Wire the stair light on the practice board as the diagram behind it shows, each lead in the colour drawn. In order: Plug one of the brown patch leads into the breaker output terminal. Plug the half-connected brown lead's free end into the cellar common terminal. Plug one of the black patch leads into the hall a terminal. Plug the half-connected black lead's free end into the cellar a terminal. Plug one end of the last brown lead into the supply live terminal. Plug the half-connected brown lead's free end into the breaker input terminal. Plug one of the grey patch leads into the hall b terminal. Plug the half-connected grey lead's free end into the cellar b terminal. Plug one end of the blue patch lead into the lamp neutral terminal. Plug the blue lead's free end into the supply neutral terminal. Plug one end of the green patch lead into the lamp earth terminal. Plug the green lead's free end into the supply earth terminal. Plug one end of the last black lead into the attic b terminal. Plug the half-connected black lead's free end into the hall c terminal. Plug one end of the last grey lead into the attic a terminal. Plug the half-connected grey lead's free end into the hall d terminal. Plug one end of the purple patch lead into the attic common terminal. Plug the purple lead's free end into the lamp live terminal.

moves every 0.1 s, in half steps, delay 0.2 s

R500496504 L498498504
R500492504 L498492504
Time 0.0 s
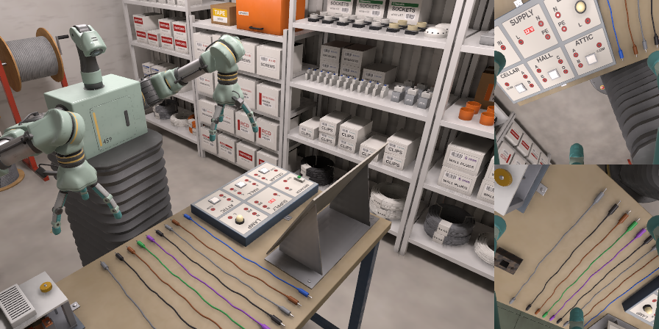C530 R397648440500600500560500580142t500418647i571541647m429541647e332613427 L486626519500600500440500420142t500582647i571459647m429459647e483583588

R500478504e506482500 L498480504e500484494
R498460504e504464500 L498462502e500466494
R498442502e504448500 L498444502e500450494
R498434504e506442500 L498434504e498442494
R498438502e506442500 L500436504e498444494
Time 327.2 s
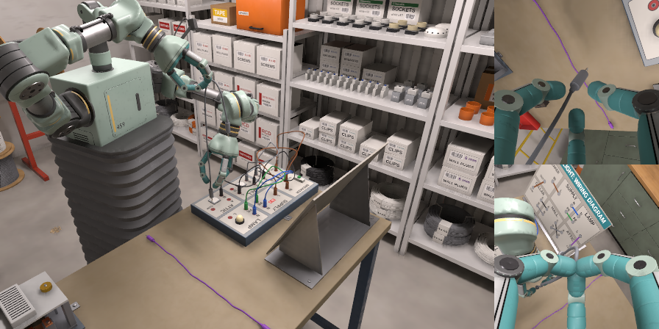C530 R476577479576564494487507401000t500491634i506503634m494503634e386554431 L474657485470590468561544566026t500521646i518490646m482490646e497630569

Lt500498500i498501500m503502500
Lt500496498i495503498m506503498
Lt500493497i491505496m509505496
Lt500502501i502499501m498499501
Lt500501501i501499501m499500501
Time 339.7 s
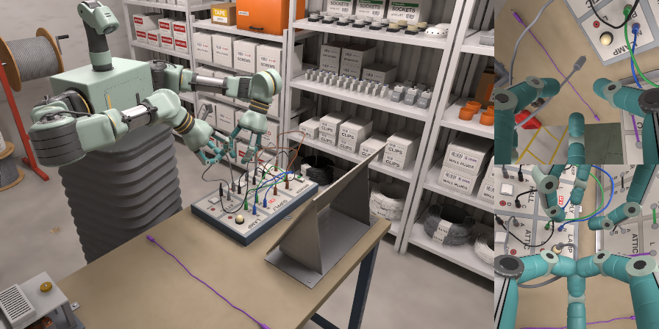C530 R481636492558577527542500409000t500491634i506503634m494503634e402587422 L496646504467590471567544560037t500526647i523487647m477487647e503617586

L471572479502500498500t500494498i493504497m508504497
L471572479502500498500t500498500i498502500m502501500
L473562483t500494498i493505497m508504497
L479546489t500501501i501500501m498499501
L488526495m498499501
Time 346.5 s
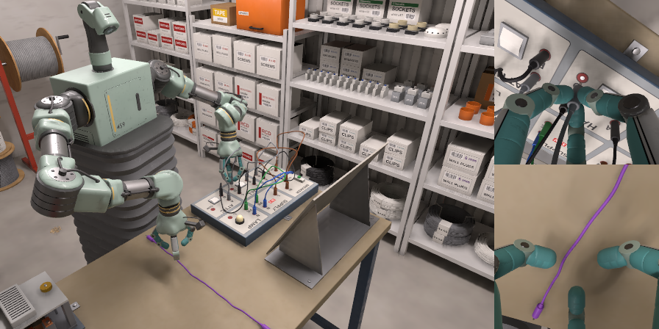C530 R445701461500600500428500431044t500470633i526515632m474515632e396616417 L485691546504597476471524593007t500510646i510494646m489493646e487651628

L500510500
L500510500
L498510500
L498510500
L498510502
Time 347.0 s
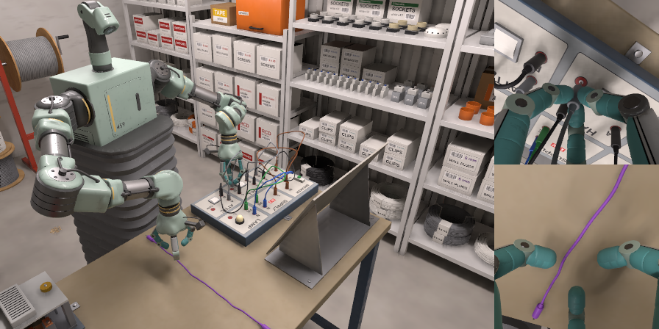C530 R445701461500600500428500431044t500470633i526515632m474515632e396616417 L485694546504597476471524593007t500510646i510494646m489493646e486652629

L498512502
L498512502
L496514502
L496516504
L496518504
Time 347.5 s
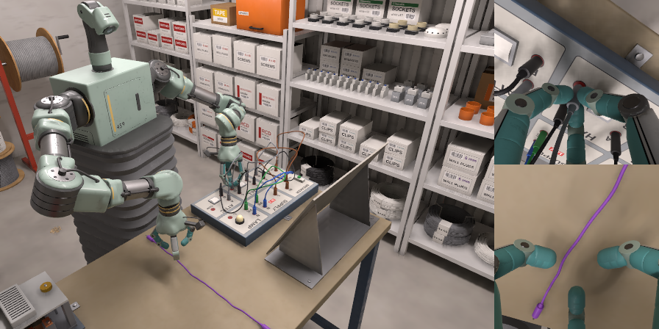C530 R445700461500600500428500431044t500470633i526515632m474515632e396616417 L485696546504597476471524593007t500509645i510494646m490493646e485654629

L496518504
L496518504t500485491i475511484
L496520504
L496522504t500484490i477514483m522515484
hold
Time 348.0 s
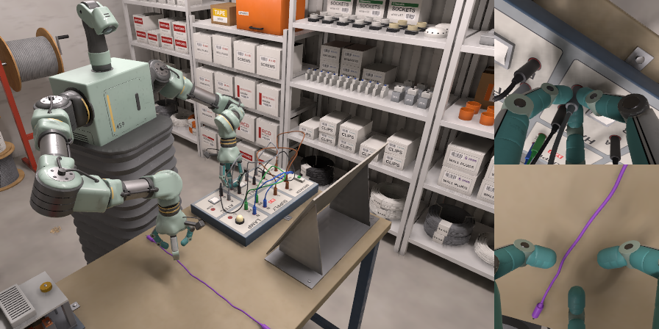C530 R445700461500600500428500431044t500470633i526515632m474515632e396616418 L485698547505597475472525593007t500508645i511493645m490492645e484655630

hold
hold
R500518500500502500500t500506500i497498500m503498500 L496514504t500489494i482511489m518511489
R502540500500504500500t500507500i496497500m504498500 L496508504t500496498i493504497m506504497
R502558500500506500500m504498500 L496496504t500501500i501500500m499500500
R502558500500506500500t500503500i496498500m504498500 L496480506t500503500i501500500m499499500
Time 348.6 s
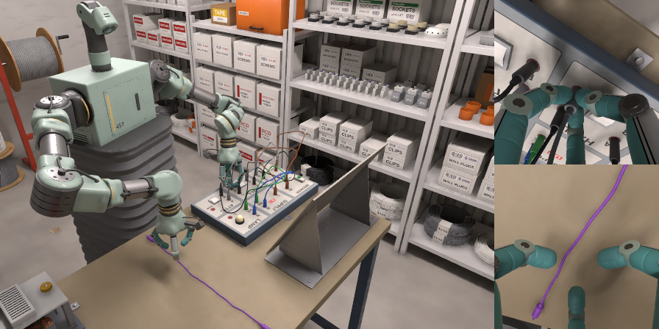C530 R445701461500600500428500431042t500472633i525515632m475514632e396616418 L485698547505597475472525593006t500507644i511492645m489492645e484655630

R500546500t500503500i496498500m504498500 L494458508t500504500i502499499m498499499
R496528502i496498500m504498500 L495436512t500505500i502499499m498499499
R496512502t500503500i496498500m504498500 L495414516t500509502i506497500m494497500
Rt500503500i496498500m504497500 L495398518t500509502i505498501m495498501
Rt500503500i496498500m504497500 L495382518t500507502
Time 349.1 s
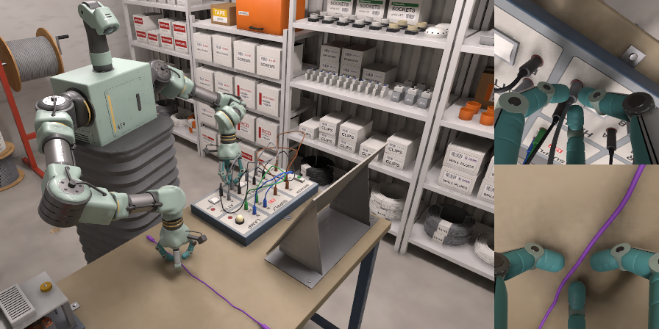C530 R446713460500600500425500434028t500479633i519511632m481511632e397624419 L485693548504597476471524593014t500511644i514491645m486491645e486652630

Rt500503500i496498500m504497500 L495372516t500504501
Rt500504500i496498500m504498500 L495366514t500502501
Ri496498500m504498500 L495366512
Rt500504500i496498500m504498500 L496368508
Rt500504500i496498500m504498500 L496376504
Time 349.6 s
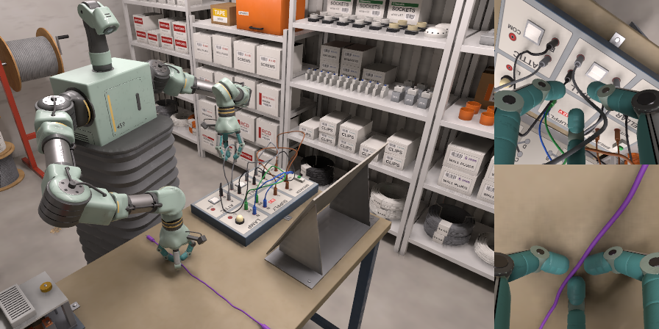C530 R446713460500600500425500434015t500484632i514508632m487507632e397624419 L484667552504597476471524593027t500521646i518489646m482489646e493637629

Rt500504500i496497500m504498500 L496402500
Rt500504500i496497500m504498500 L496432500
Rt500504501i496498501m504498501 L498466500
Rt500504500i496498500m504498500
Rt500505500i495497500m504497500 L498496500
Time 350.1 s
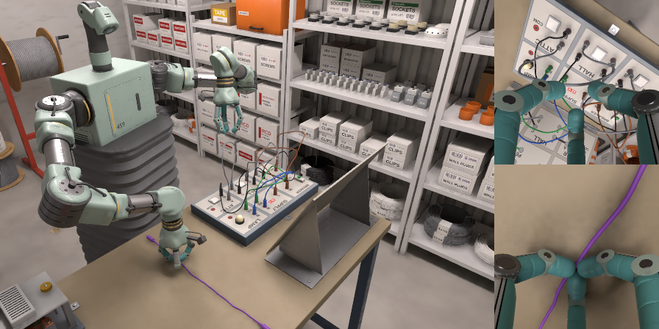C530 R446713460500600500425500434003t500490632i508505632m492504632e397624419 L483642553504597476471524593027t500522647i518489646m482489646e499621624

Rt500501499i498499499m501499499 L498498500
Rt500504497i495497496m505497496
Rt500506496i492495494m508495494
Rt500508495i490494493m510494493
hold
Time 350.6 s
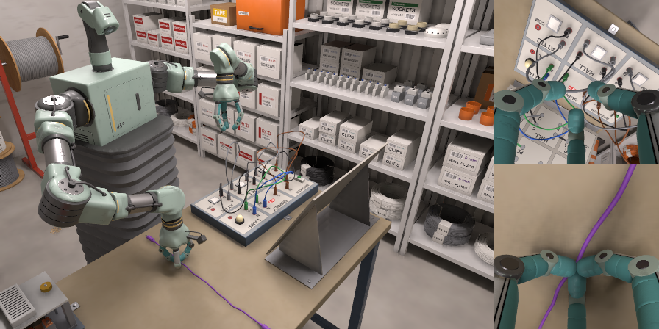C530 R446713460500600500425500434001t500491634i508505634m493504634e397624419 L484640553504597476471524593027t500522647i518489646m482489646e500620623

hold
hold
Ri491495493
Lt500501500i501499500m498500500
R496498500 Lt500510500i509495500m491496500
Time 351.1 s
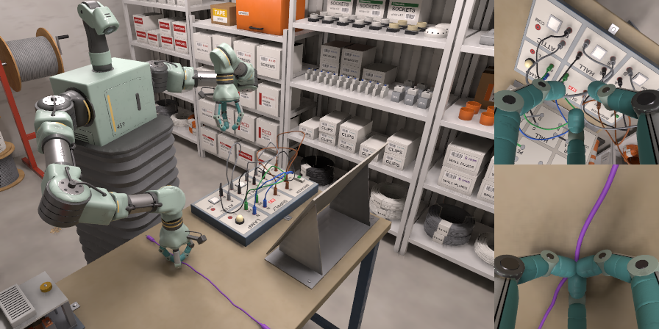C530 R446713460500600500425500434000t500492633i507504633m493504634e397624419 L484640553504597476471524593027t500522647i518489646m482489646e500620624

R496490500 Lt500511500i510495500m490495500
R500470498502506498500
R506442494504512494500
R513410487507526488500
R523380479511540481500e451446474
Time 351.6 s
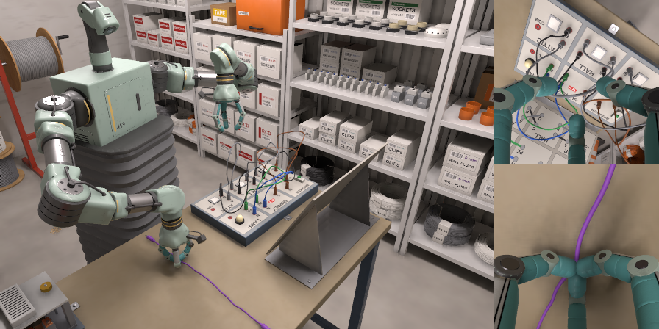C530 R446712460500600500425500434000t500492634i507504634m494504634e397623419 L484641553504597476471524593047t500532647i527485646m473485646e500620624

R535364470515552475500e443444475
R544358462517560473500e441446477
R554360453517562471500 L498498496500502500500
R561366447517562471500 L497500488500506500500
R571372442517562471500 L497500472498514500500
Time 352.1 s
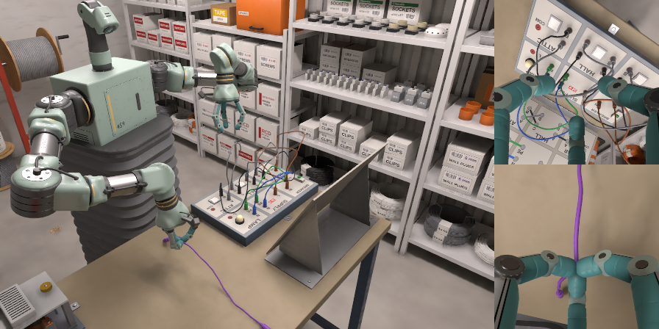C530 R452686455516598506409517461000t500492634i507504634m494504634e385612414 L484640553504597476471524593050t500533647i528484646m472484646e500619624

R577378438517562471500 L496500452494522500500
R583386434517562471500 L495502434492530500500
R589390430517562471500 L494502422492534500500
R593400427517562471500 L494504418492538500500
R598406423517562469500 L494504416490538500500
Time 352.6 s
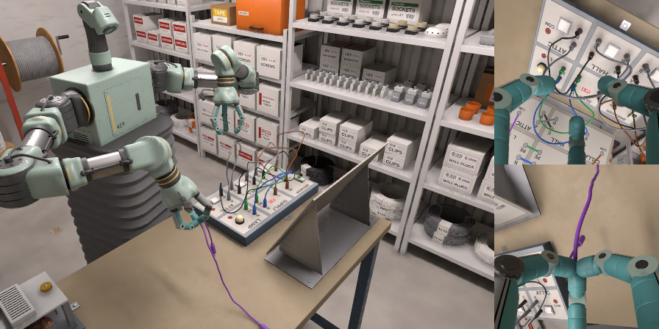C530 R469657442541591505409540512000t500492634i507504634m494504634e380605412 L483641545501596474483526595050t500533647i529484646m472484646e501621617

R602416421517562469500 L492504418490540500500
R606424419517562469500 L492502418490540500500
R610434417515562471500 L494502418490540500500
R614444414515564471500e592494538 L494502418490538500500
R612454416515560471500e594494543 L494502418490538500500
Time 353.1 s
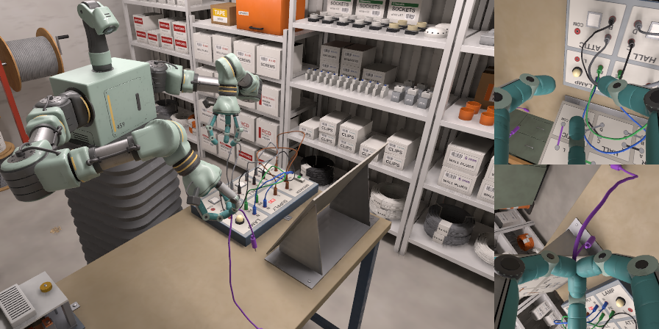C530 R493637423560580492437553557000t500492634i507504634m494504634e389602415 L482642526491595469512532594050t500533647i529484646m472484646e503623602

R606462423513556473500e601498553 L494502418490540500500
R583464438509544478500e589494550 L494502418490540500500
R554466461505530486500e570492543 L494506418490540500500
R527458481502516492500 L494502420490536500500
R508454496 L492502422492536500500
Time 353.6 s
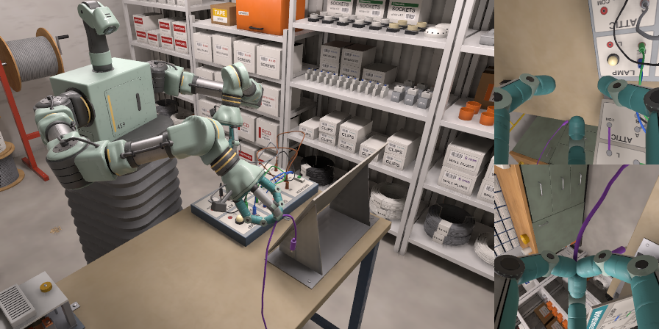C530 R518627404567569472480553583000t500492634i507504634m494504634e409601424 L480643506480592467540539583050t500533647i529484646m471484646e502624586

R498446500 L493500434492530500500
R496432504 L494500450494522498500
R494416510500500498500 L497500472496512498500
R491398520502502498500
R483386531504502498500 L500498502498502500500
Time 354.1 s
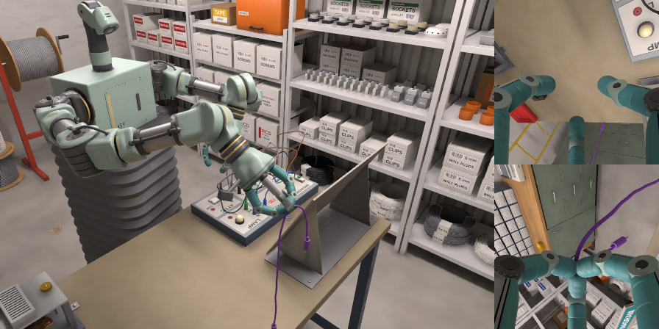C530 R521616400567567468488552584000t500492634i507504634m494504634e414595428 L479644489471590468559543568050t500533647i529484646m471484646e500621572

R478380543506502498500
R471380554508502498500 L498496504
R465384564510502498500
R458402574512502495500
R452426584514502495500 L498498502
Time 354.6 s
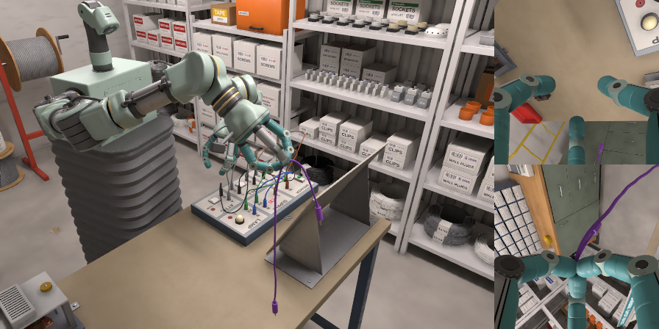C530 R518592407568567470490550586000t500492634i507504634m494504634e413580431 L479644488470590468561544566050t500533647i529484646m471484646e500621571

R445454597516502495500
R439476607520502495500
R434492619522504493500
R428498628524504493500
R426498634524504493500
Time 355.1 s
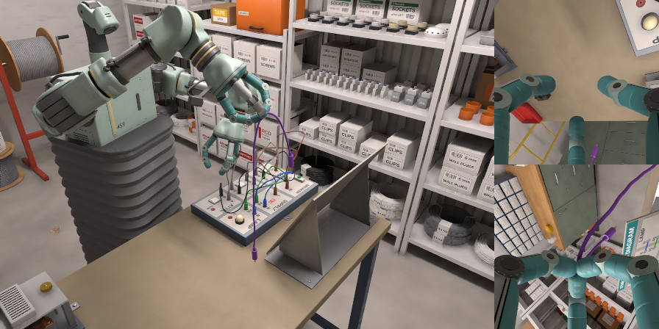C530 R507576426570567476493540591000t500492634i507504634m494504634e406572430 L479644488470590468561544566050t500533647i529484646m471484646e500621570

R426498634524504493500
R430498628522504493500
R436500617520504495500
R443500605520502495500
R449498595518502495500
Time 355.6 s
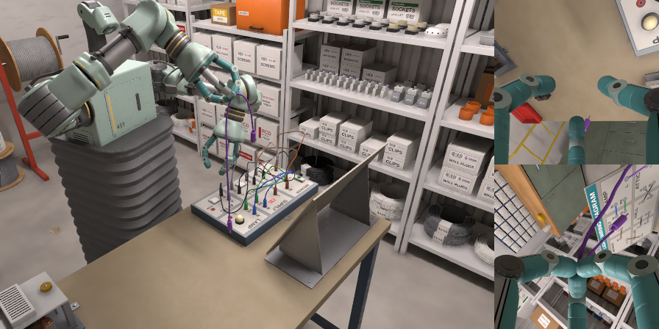C530 R492576455573566485499524597000t500492634i507504634m494504634e400571427 L479644488470590468561544566050t500533647i529484646m471484646e500621570

R456498582514502495500
R459498570512502497500
R467498560510500498500
R474498547508500498500
R482498535506500500500
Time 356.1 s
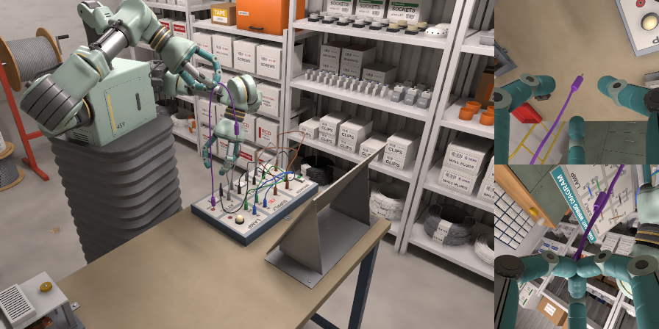C530 R481577476576565491502512599000t500492634i507504634m494504634e401569429 L479644488470590468561544566050t500533647i529484646m471484646e500621570

R487496523504500500500
R491496514
hold
hold
R498498502
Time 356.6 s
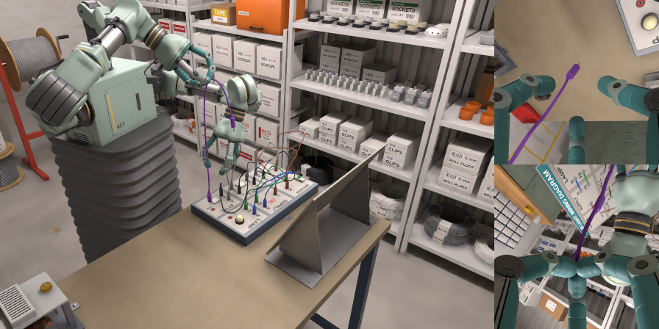C530 R477576483576564494502507600000t500492634i507504634m494504634e403567430 L479644488470590468561544566050t500533647i529484646m471484646e500621570

hold
hold
hold
hold
hold
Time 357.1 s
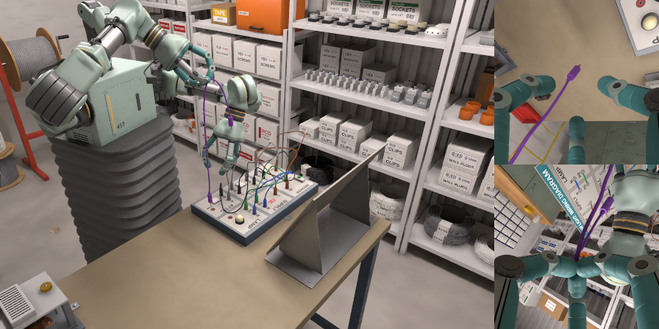C530 R476576483576564494502507600000t500492634i507504633m494504634e403567431 L479644488470590468561544566050t500533647i529484646m471484646e500621570

L498498504
hold
hold
hold
hold
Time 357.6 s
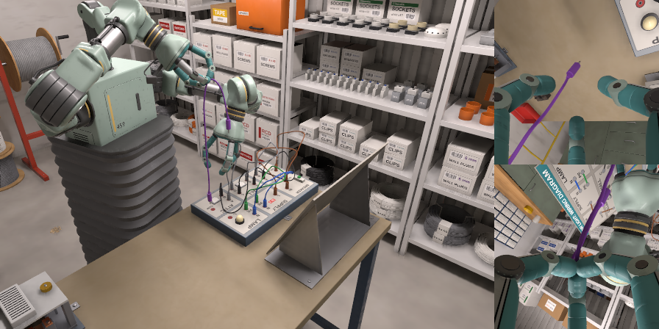C530 R476577483576564494502507600000t500492634i507504633m494504634e403567430 L479645488470590468561544566050t500533647i529484646m471484646e500621571

hold
hold
hold
hold
hold
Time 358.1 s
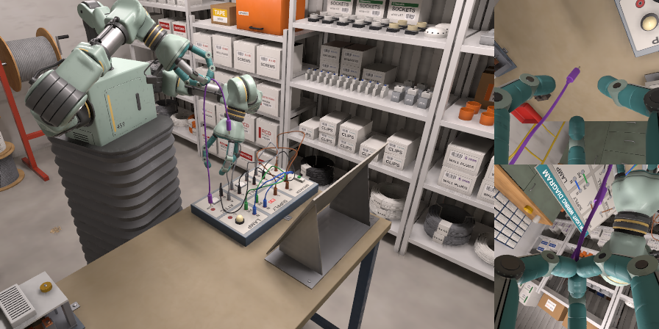C530 R476577483576564494502507600000t500492634i507504633m494504634e403567430 L479645488470590468561544566050t500533647i529484646m471484646e500621571

hold
hold
hold
hold
hold
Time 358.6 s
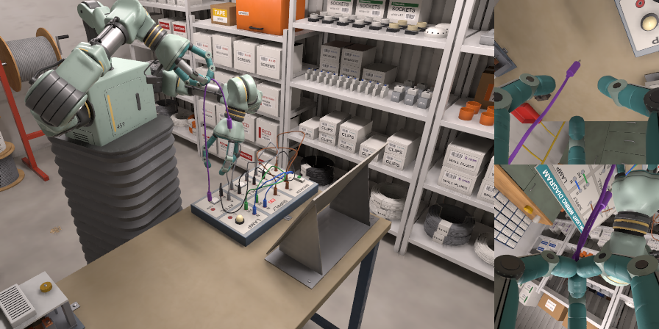C530 R476577483576564494502507600000t500492634i507504633m494504634e403567430 L479645488470590468561544566050t500533647i529484646m471484646e500621571

hold
hold
hold
hold
hold
